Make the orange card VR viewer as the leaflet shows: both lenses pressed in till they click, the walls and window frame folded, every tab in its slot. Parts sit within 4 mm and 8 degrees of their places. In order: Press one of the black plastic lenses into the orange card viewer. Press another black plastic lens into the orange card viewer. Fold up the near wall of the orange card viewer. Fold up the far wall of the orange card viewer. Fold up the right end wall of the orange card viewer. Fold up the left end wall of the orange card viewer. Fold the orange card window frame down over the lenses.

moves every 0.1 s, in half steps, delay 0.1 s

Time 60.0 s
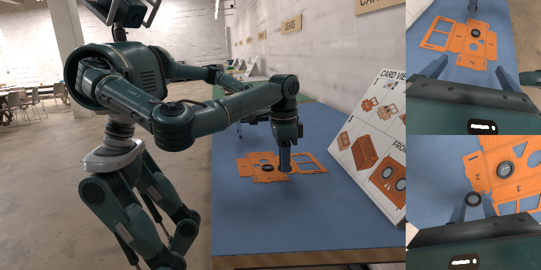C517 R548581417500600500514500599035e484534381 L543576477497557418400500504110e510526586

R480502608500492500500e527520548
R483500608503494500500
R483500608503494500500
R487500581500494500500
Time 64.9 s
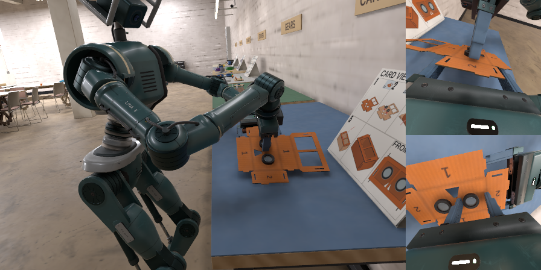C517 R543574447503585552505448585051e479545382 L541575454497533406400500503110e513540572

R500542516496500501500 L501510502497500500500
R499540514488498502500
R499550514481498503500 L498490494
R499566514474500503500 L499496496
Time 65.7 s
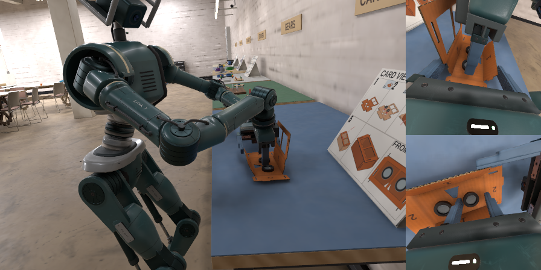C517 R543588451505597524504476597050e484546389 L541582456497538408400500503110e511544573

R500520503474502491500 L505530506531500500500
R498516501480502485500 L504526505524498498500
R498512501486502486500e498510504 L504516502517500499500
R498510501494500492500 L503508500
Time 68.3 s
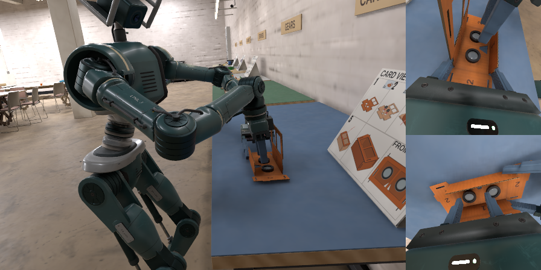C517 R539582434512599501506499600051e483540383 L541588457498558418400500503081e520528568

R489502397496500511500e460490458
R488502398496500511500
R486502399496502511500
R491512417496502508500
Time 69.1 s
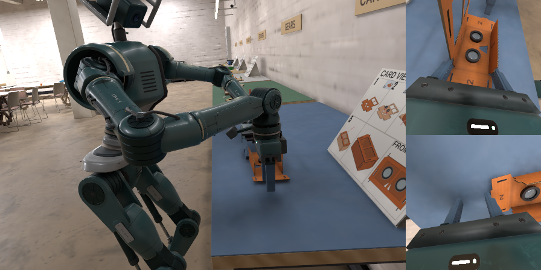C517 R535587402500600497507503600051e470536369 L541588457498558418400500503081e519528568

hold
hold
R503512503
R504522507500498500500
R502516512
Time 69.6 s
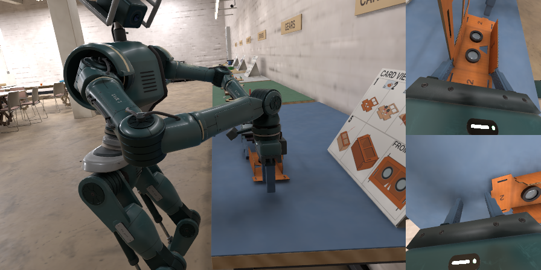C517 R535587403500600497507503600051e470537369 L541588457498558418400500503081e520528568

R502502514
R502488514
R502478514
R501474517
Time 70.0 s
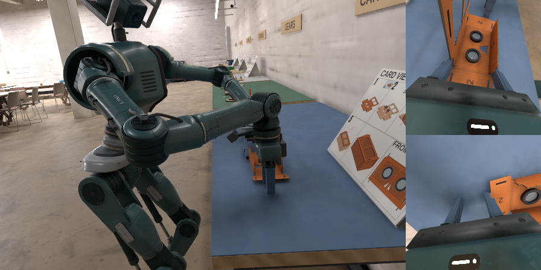C517 R536589405500600496506504600050e471537370 L542588458498558418400500503081e519528568

R501474517
R501476520
R501478523
R502484527
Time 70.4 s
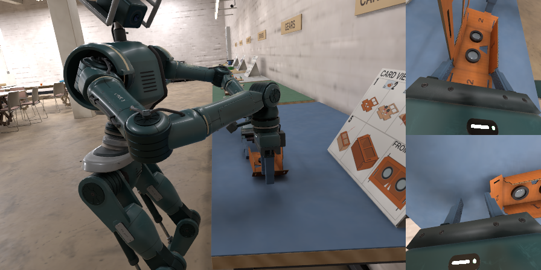C517 R536583408500600496506504600050e473536371 L542588458498558418400500503081e519528568

R502492527
R502498530
R503502529
R502504524
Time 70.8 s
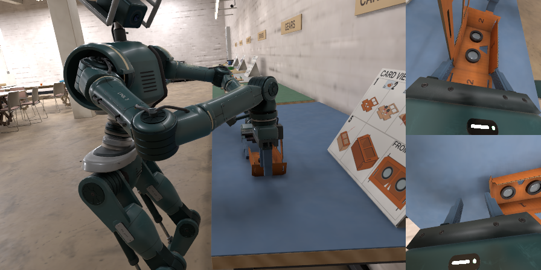C517 R536581414500600497506503600050e475536373 L542588458498558418400500503081e519528568

R500504516
R499502506
R499502498
R500502497
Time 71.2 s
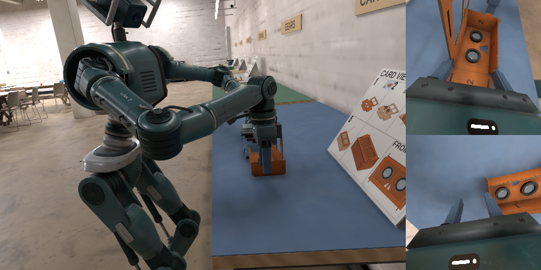C517 R536581416500600496506504600050e477536375 L542588458497558418400500503081e519528568

hold
hold
hold
L500500500
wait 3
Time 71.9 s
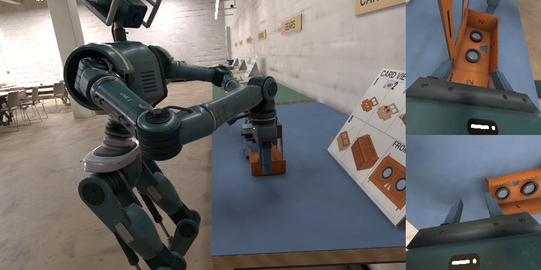C517 R536581416500600497506503600051e477536374 L541588458498558418400500503081e519528568

L500500500500500500528
hold
hold
hold
hold
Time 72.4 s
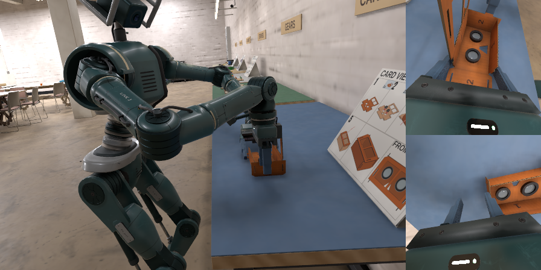C517 R536581416500600497506503600051e477536374 L541588458498558418400500503094e519528568

hold
L501500502
L501498523500502500500
L503494550
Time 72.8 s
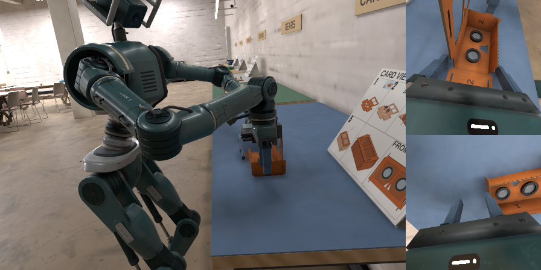C517 R536581416500600497506503600051e477536374 L542588458497558418400500503109e519528568

L505496559
L504502551498502501500
L502510530
L502514512500500500500
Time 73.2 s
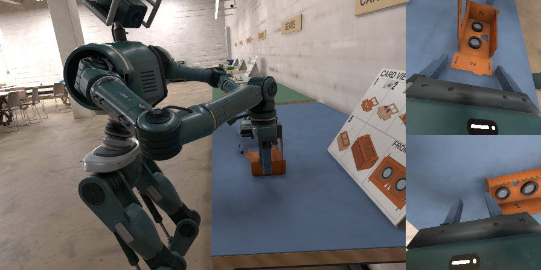C517 R536581416500600497506503600051e477536374 L542588470496557418400500504109e515529577

hold
L500508500
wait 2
L500508500502500499483
hold
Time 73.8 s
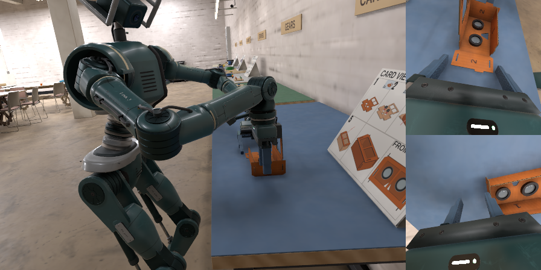C517 R536581416500600497506503600051e477536374 L542588470496557418400500505109e514530578

hold
hold
hold
hold
L503506497502498499494
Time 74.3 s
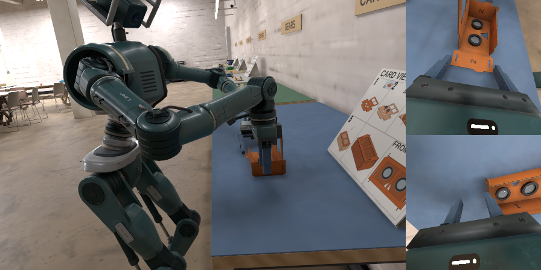C517 R536581416500600497506503600051e477536374 L542588470496557418400500505097e514530578

L502502493
L503496487
L503490487500500500500
L501484489
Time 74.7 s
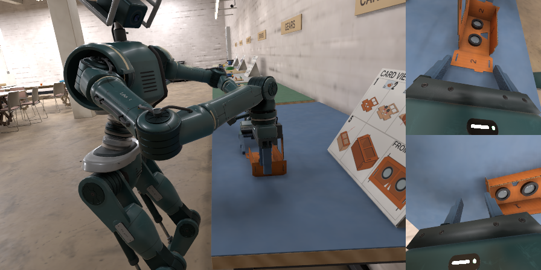C517 R537581415500600496506504600050e477536374 L542588469496558419400500505097e515530578

L498480488
L498476486
L497474481
L498474476
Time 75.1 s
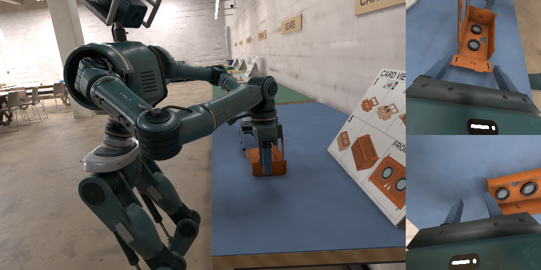C517 R537581415500600496506504600050e476536374 L542584468496558419400500505097e516527577

L497478471
L496482470
L497488469
L496492467
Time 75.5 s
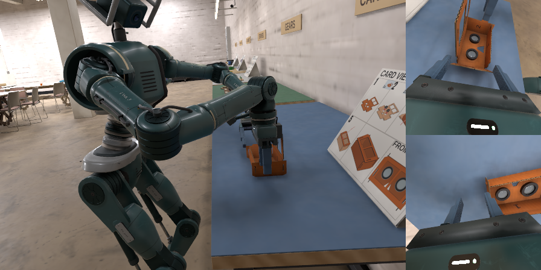C517 R536581415500600496506504600050e476536374 L542579464496558418400500504097e518524574

L497496469
L497498474500500500500
L498500486
hold
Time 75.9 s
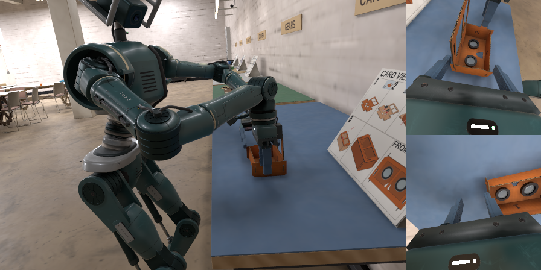C517 R536581415500600496506504600049e476536374 L542578458496558419400500504097e520522570

L498500491
hold
R500492500503500500460
R503470485506502501460
R511450470506502501460
R530448470504502499463e512464495
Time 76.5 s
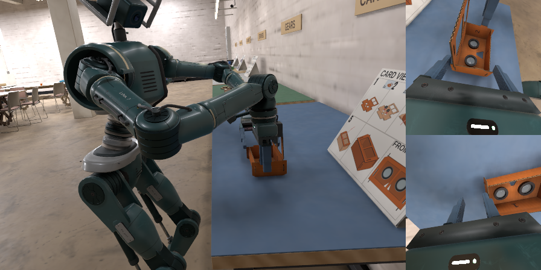C517 R537578414500600498507502600037e476535373 L542578457496558418400500504097e520522569

R553452482e534456513
R575456493
R582460505
R573466519
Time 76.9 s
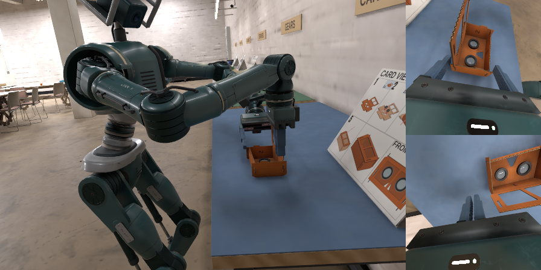C517 R545568409500600500508500600006e482527376 L542578457496558418400500504097e520523569

R556474539
R531484565
R511492588e529486541
R501496595e525486539
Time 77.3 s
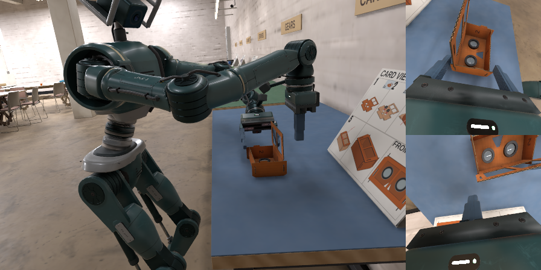C517 R560562418500600500508500600000e493522388 L542578457496558418400500504097e520523569

R494498586e522490536
R480498566e512500521
R466500544e500504500
R457502520e488502479
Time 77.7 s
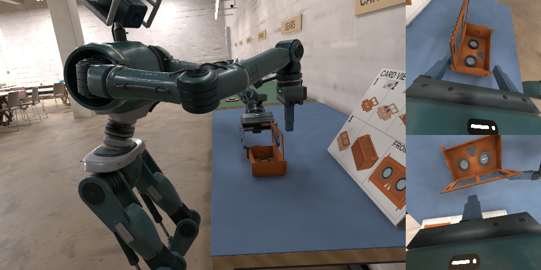C517 R558561436501600500508500600000e497520395 L542578457496557418400500504097e520523569

R451506507e486496470
R449514504501500502500
R449522504
R451532504
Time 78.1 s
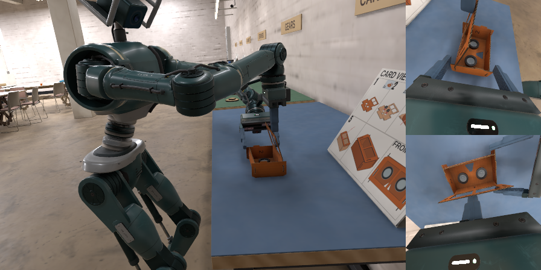C517 R548562439501600500508500600000e494520389 L541578457496558418400500505097e520523569

R457538502
R466544503
R476544502
R484540500
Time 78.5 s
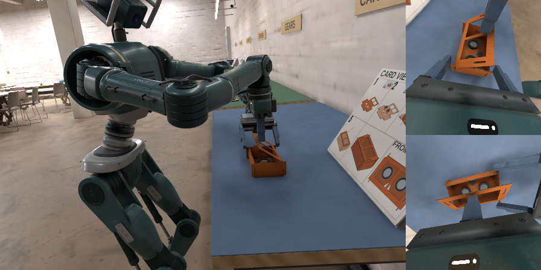C517 R539570440501600500508500600000e490525384 L541578457496557418400500505097e520523569

R490536501
R496528501
R498522501
R500516500
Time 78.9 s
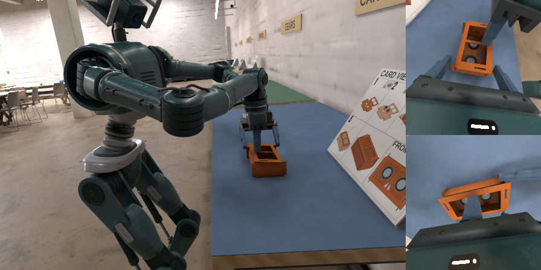C517 R536577440500600500508500600000e488529383 L542578457496557418400500505097e520523569

R500510500
hold
hold
R500480500500500500540 L500500500500500500513
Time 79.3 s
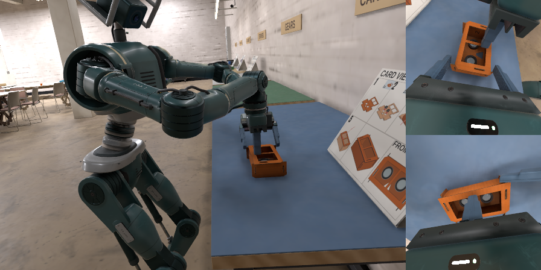C517 R536579440501600500508500600000e488529383 L542578457496557418400500504097e520523569

R499452498500500500540
R497438490500500500540
R488446476500500500540
R483458457500502500540
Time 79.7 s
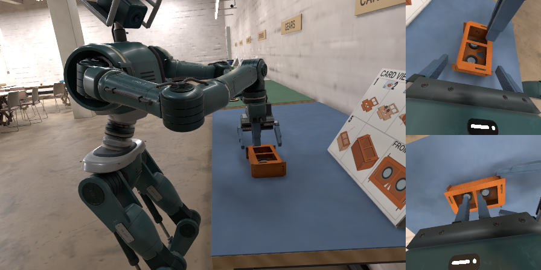C517 R535569439500600500508500600023e489526382 L542578457496557418400500504110e520523569

R475468442500500500540 L500498503
R471474433500500500540 L501486523
R469476432500500500535 L502472546e486480540
R469476432 L499466555
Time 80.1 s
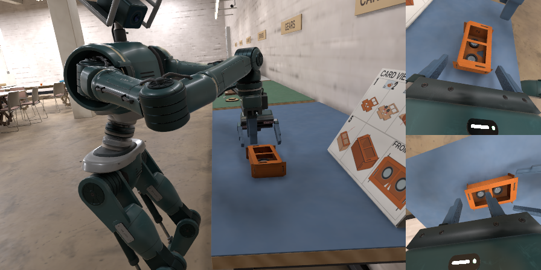C517 R530562426501600500508500600059e481522373 L542576460497558418400500504110e520522571

R471476431 L496464555
R471478431 L488458549
R472478438 L478450542
R481486461 L470444538
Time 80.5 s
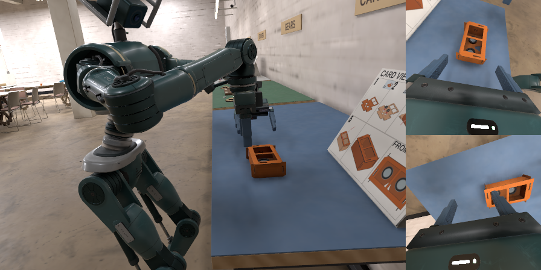C517 R523557411501600500508500600080e469519364 L540567472497558418400500504110e515517582

R494496487 L468444537
L481466524
L494490508
hold
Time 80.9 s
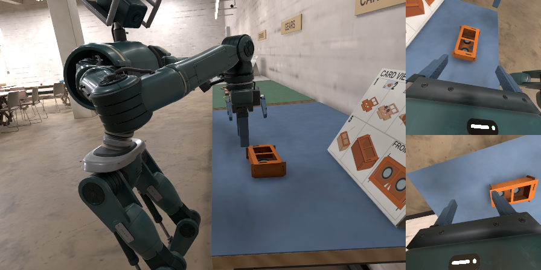C517 R522556408501600500508500600080e465518361 L535558478497558418400500504110e509511591

L500500497
hold
hold
hold
